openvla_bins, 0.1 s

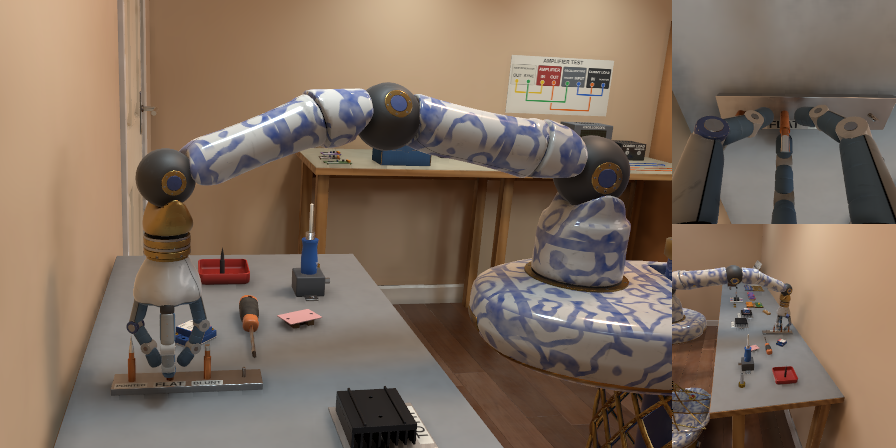R -226 184 932, -5 97 25, 95 12 -30, 25, tips 0 -20 147, 18 10 147, -17 10 147. Base. Camera 458, 5 -97 -25

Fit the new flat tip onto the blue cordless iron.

128 128 128 128 128 128 44 128 128 128 128 128 128 128 128 128 128 128 128
